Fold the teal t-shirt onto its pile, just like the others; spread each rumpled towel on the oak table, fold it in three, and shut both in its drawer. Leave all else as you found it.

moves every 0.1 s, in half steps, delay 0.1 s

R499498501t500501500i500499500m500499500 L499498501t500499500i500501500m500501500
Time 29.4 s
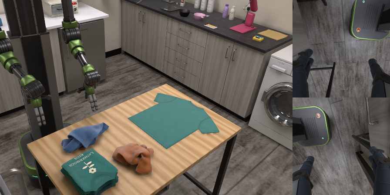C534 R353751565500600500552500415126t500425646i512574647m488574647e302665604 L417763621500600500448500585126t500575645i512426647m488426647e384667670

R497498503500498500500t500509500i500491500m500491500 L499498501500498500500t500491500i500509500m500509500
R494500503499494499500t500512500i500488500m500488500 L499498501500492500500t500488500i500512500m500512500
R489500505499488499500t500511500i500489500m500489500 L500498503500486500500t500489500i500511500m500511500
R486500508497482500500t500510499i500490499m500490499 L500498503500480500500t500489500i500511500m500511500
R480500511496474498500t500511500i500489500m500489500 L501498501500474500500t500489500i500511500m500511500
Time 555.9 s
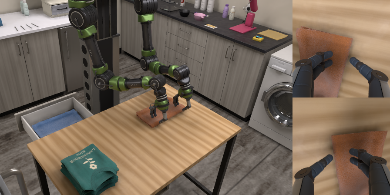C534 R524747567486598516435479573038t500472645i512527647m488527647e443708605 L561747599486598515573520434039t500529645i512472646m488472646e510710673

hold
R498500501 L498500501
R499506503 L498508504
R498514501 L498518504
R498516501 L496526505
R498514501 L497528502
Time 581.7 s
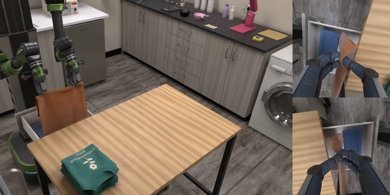C534 R367708560500600501435499576000t500493646i512505647m488506647e295701609 L403712593500600500574500433004t500511645i512489647m488492646e364702672

R514512485 L513514484
R506506491 L509508492
R502502496499500498500
hold
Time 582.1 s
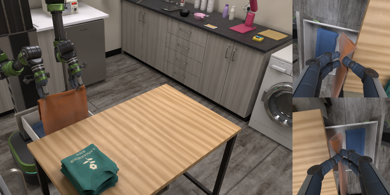C534 R370710557500600501435499576000t500493646i512505647m488506647e296700608 L406714590500600500574500433004t500511645i512489647m488492646e365702671

hold
hold
hold
hold
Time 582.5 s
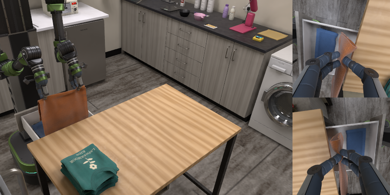C534 R370710557500600500435500576000t500493646i512505647m488506647e296701608 L406715589500600500574500433004t500511645i512489647m488492646e365702671

hold
hold
hold
hold
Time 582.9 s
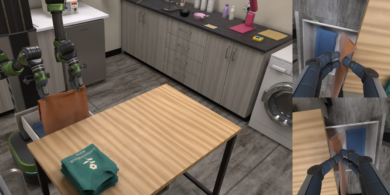C534 R370710557500600500435500576000t500493646i512505647m488506647e296701608 L406715589500600500574500433004t500511645i512489647m488492646e365702671

hold
hold
hold
hold
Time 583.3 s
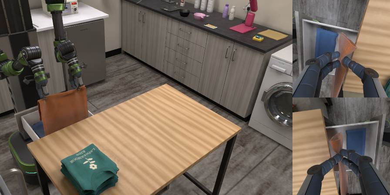C534 R370710557500600500435500576000t500493646i512505647m488506647e296701608 L406715589500600500574500433004t500511645i512489647m488492646e365702671

R497502502 L497502502
R493506505 L493508505
R490512507497500499500 L490514507497500499500
R488516511 L485520510
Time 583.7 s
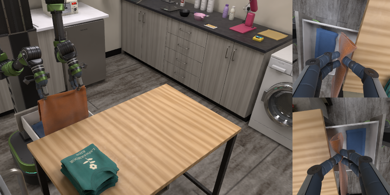C534 R369711557500600500435500576000t500493646i512505647m488506647e295701609 L406715589500600500574500433004t500511645i512489647m488492646e365702671

R485518513496500498500 L485522513496500498500
R483520514 L481524515
R483520517498500497500 L480524516
R479520519498500497500 L478524518496502498500
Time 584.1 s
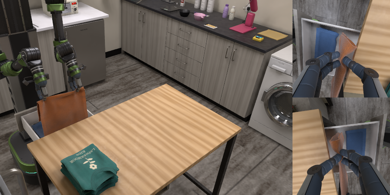C534 R368714558501600499435502576000t500493646i512505647m488506647e292702611 L404719591501600499574498433004t500511645i512489647m488492646e363703675

R479516522495500496500 L478520520
R477514523495500496500 L477516523495500496500
R477510526495500496500 L477512526495500496500
R475508527495500496500 L475510527495500496500
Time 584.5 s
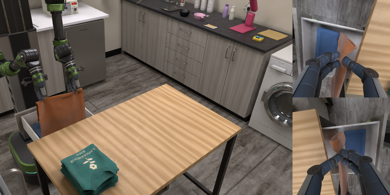C534 R365717561503600497435504576000t500493646i512505647m488506647e286703615 L401722594502600497574496433004t500511645i512489647m488492646e361704681

R473508528495500496500 L474510530495500496500
R472508529495500496500 L473508531497500495500
R473510531497498495500 L473510531497500495500
R473510531497500495500 L474510530494500495500
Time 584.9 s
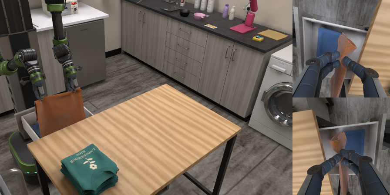C534 R361718566505600494435508576000t500493646i512505647m488506647e280704619 L397724598504600494574493433004t500511645i512489647m488492646e358705688

R474512530497500495500 L474512530
R475514527495500496500 L476514529495500496500
R475520527 L477518526
R477522526496500498500 L477522526498500497500
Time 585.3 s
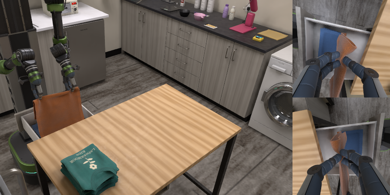C534 R357720570507599492435511575000t500493646i512505647m488506647e272705623 L393726602507599492574489433004t500511645i512489647m488492646e356705696

R478524525498500497500 L478522525497500495500
R478526525497500495500 L478526525
R480524524 L480526524496500498500
R480524521496500498500 L482524523496500498500
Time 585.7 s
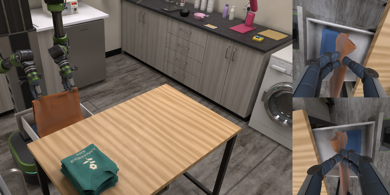C534 R354724574509599490435513575000t500493646i512505647m488506647e265705626 L390729606509599490573487433004t500511645i512489647m488492646e354704703

R484520516 L485520517
R489516512497500499500 L487516514
R494510509499500498500 L491510508499500498500
R496504505
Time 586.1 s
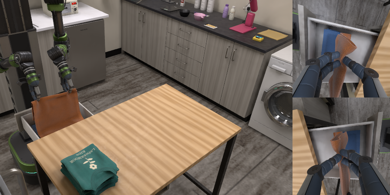C534 R351728576510599488435515575000t500493646i512505647m488506647e259704628 L387733609510599489573485434004t500511645i512489647m488492646e354704708

hold
L498500501
hold
hold
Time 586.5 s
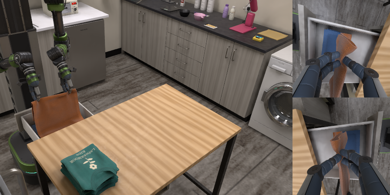C534 R351728577510599488435516575000t500493646i512505647m488506647e258704629 L387734609510599488573485434004t500511645i512489647m488492646e354704709

hold
hold
hold
hold
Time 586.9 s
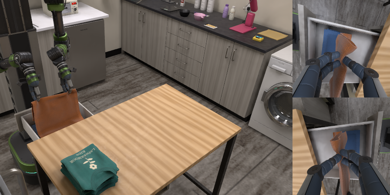C534 R351728577510599488435516575000t500493646i512505647m488506647e258704629 L387734609510599488573485434004t500511645i512489647m488492646e354704709

hold
hold
hold
hold
hold
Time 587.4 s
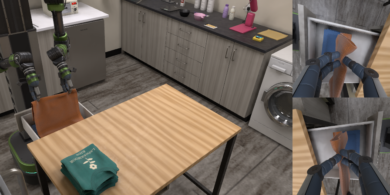C534 R351728577510599488435516575000t500493646i512505647m488506647e258704629 L387734609510599488573485434004t500511645i512489647m488492646e354704709

hold
hold
R496504505 L496504505
R491508508 L492508510
R486516515 L489516515
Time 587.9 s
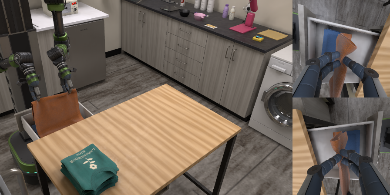C534 R351729577510599488435516575000t500493646i512505647m488506647e258704629 L387734610510599488573485434004t500511645i512489647m488492646e354703710

R482520520 L485520520
R480524524 L482524523500500500500
R478528525501500502500 L480526524
R478530525 L478530525
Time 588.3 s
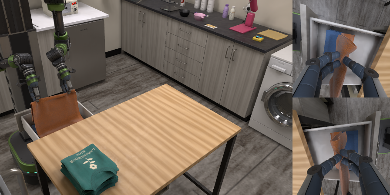C534 R348732580510599488435516575000t500493646i512505647m488506647e254703630 L384737612510599488573485434004t500511645i512489647m488492646e353703713

R478530525 L478530525501500502500
R478530525 L478532525
R480530524 L480532524
R480532524503500501500 L480532524501500502500
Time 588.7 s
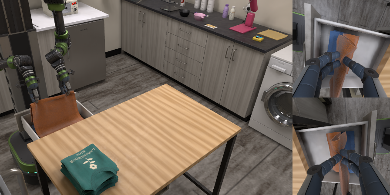C534 R345737584510599489435515575000t500493646i512505647m488506647e249702631 L381742616509599489573486434004t500511645i512489647m488492646e354702718

R480532521504500502500 L482530523
R480532521505500504500 L483530521504500502500
R482532520505500504500 L482530520505500504500
R482532520505500504500 L482532520505500504500
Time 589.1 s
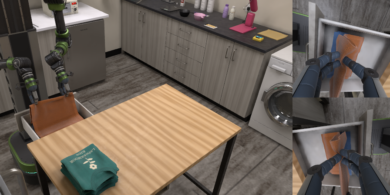C534 R342742587508599491435513575000t500493646i512505647m488506647e245701632 L378747619509599490573487433004t500511645i512489647m488492646e354701722

R484532519505500504500 L484534519505500504500
R484532519505500504500 L485532517505500504500
R485530517505500504500 L485532517505500504500
R484530516505500504500 L485530517505500504500
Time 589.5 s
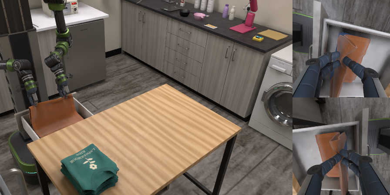C534 R339747590506600493435509575000t500493646i512505647m488506647e242700632 L376753622506600493574491433004t500511644i512489647m488492646e355700724

R486528515503500505500 L487528516503500505500
R489524512 L489522512
R492518510502500503500 L491518508502500503500
hold
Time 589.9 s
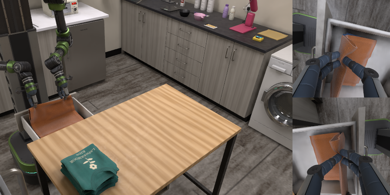C534 R337752592504600495435506576000t500493646i512505647m488506647e241699632 L374757624504600495574494433004t500511644i512489647m488492646e355700725

hold
hold
L499500503
hold
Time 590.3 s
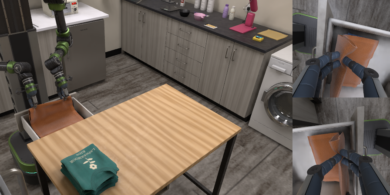C534 R337753593503600496435505576000t500493646i512505647m488506647e241699632 L373758625503600496574494433004t500511644i512489647m488492646e355700725

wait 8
R502500496 L502500496501500502500
R505500494503500501500 L507500493504500502500
R511500488505500504500 L511502488505500504500
R516502481506500505500 L515502483506500505500
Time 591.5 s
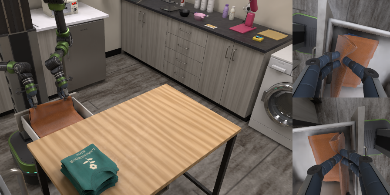C534 R337753592503600496435505576000t500493646i512505647m488506647e241699632 L374758625503600496574495433004t500511644i512489647m488492646e355700724

R522502475507500507500 L518504477509500506500
R525504473510500508500 L523504474510500508500
R526504470511500509500 L525504473511500509500
R527506469511500509500 L527506472511500509500
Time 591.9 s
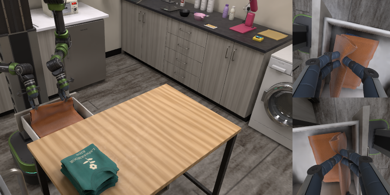C534 R340753589500600500435500576000t500493646i512505647m488506647e248701632 L376759622500600501574501433003t500511644i512488647m488492646e354702718

R527508469510500510500 L527508472511500509500
R529510468510500510500 L525510473511500509500
R529512468510500510500 L525512473508500509500i500517492
R529516468510500508500 L525514473508500509500
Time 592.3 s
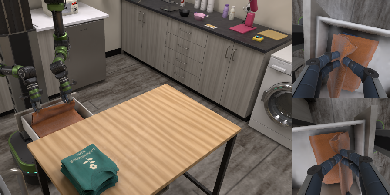C534 R344755584494600506435491575000t500493646i512505647m488506647e258704629 L380760617494600507574509433003t500511644i512488647m488492646e353704709

R527518469510500508500 L525516473508500509500
R527522469510500508500 L523516474510500508500
R527524469508500509500 L522518475510500508500
R526526470508500509500 L522520475510500508500
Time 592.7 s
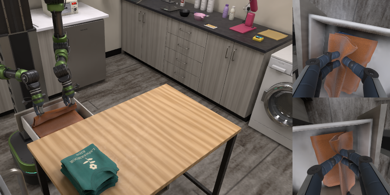C534 R349757579490599512435484575000t500493646i512505647m488506647e267705625 L384763613489599512573516434003t500511644i512488647m488492646e354705701

R526526470508500509500 L520522476508500509500
R527528472508500509500 L521524478508500509500
R525528473508500509500 L520524479508500509500
R523530474510500508500 L520524479510500508500
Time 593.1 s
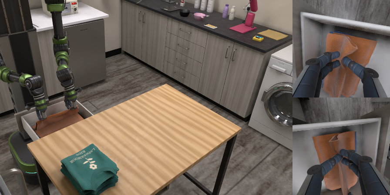C534 R353762574485597517436477574000t500493646i512505647m488506647e276705621 L387766609485597517572523435003t500510644i512488647m488492646e357705693

R522530475509500506500 L518524480510500508500
R520532476509502506500 L516524481510500508500
R518532477507500507500 L516524481508500509500
R518532480508500509500 L515522483507500507500
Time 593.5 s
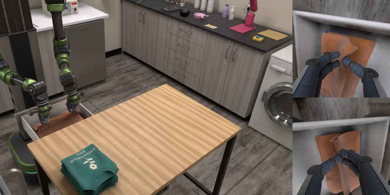C534 R357767570481596522437470572000t500493646i512505647m488506647e283704616 L391771606480595523571530436003t500510644i512488647m488492647e359704685

R516532481508500509500 L514522485507498507500
R515530483507500507500 L513520486507500507500
R514528485506500505500 L511518488507500507500
R511524488506500505500 L509516489506500505500
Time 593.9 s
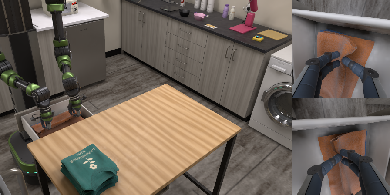C534 R360772567476593527439464571000t500493646i512505647m488506647e290702611 L393774603476593527570536438003t500510644i512488647m488492647e362703679

R509518492 L509512492505500504500
R507512493504500502500 L505510494
R502508496 L503506498501500502500
L500504500501500502500
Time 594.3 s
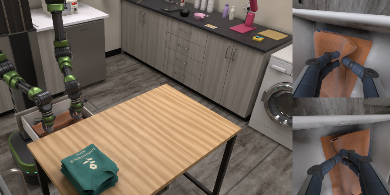C534 R361776565474592530440460569000t500493646i512505647m488506647e295701608 L394777601474592530569539439003t500510644i512488647m488492647e364702674

hold
hold
hold
R500500500 L502498499
R502502499 L505500497
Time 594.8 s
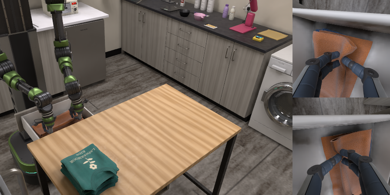C534 R362776565474592530440460569000t500493646i512505647m488506647e295700607 L395777601473591530568540439003t500510644i512488647m488492647e365702673

R503504498 L505500494
R503504498499500503500 L507502493
R503504498 L507502493
R503504498 L507502493
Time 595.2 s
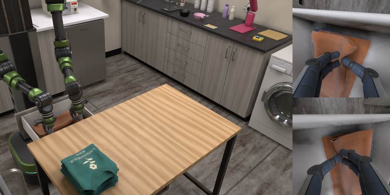C534 R362777564473592530440460569000t500493646i512505647m488506647e296700607 L395778600473591530568540439003t500510644i512488647m488492647e365702672

R503504498 L507502493
R503504498 L507502495
hold
hold
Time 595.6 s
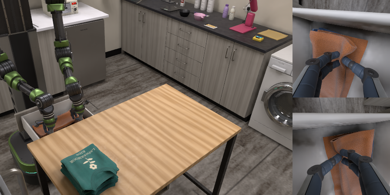C534 R363778564472591530441459569000t500493646i512505647m488506647e297700606 L397778599473591530568540439003t500510644i512488647m488491647e366701670

hold
hold
R498498501499500498500t500522488i500482491 L500498500499500498500t500482491i500517492m500516492
R500496500497500495500t500512492i500491494m500490494 L501498497496500498500t500490495i500509495m500508495
R500496500494500495500t500494498i500508498m500508498 L502498496494500495500t500506500i500496499m500493499
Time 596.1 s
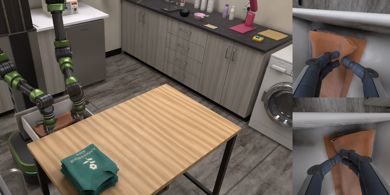C534 R363778564473591530440460569000t500493646i512505647m488506647e298699606 L397778599473592530569540439003t500510644i512488647m488491647e366701670

R502496499493500493500t500480500i500520499m500519499 L502496496493500493500t500517502i500486500m500483500
R502496499492500491500t500478501i500523500m500522500 L502496496493500493500t500519502i500486500m500482500
R502496499492500491500i500519501 L502496496493500493500t500516501i500487499m500485500
R502494499492500491500t500493500i500509500m500508500 L504496495490500492500t500506500i500494500m500493500
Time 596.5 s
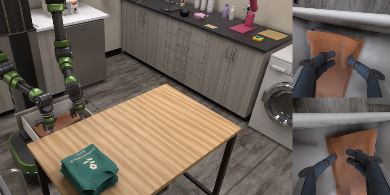C534 R363778563476594526439465571030t500475645i512523646m488523646e296700607 L398778598476593527570535438032t500526645i512476647m488476647e366702672

R505494497490500490500i500502500m500502500 L505496494490500492500i500498500m500498500
R504494495489500491500 L505496494489500491500i500501500
R504494495489500491500 L505494494490500490500t500499500i500501500m500501500
R505494494490500492500 L505494494490500490500t500499500
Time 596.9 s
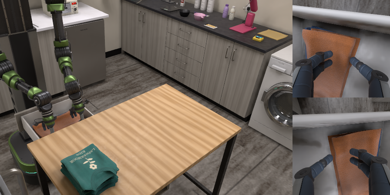C534 R364777562481596521437472573039t500472645i512528646m488527646e293701609 L399778597481596521571529436040t500529645i512472647m488472646e365702674

R504494495492500491500 L505492494490500492500
R503492498492500491500 L505490494490500492500
R502488499490500490500 L505488497489500491500
R502482499489500491500 L503484498489500491500
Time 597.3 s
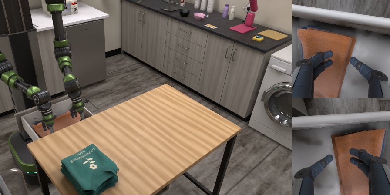C534 R365776561486598516436478574038t500472645i512527646m488527646e291702611 L400776595485598516572522435039t500528645i512473647m488473646e363703676

R499478498489500491500 L504480499490500490500
R497474499489500491500 L503472498490500490500
R497468499489500491500 L502468499489500491500
R497464502490500490500 L499464503490500492500
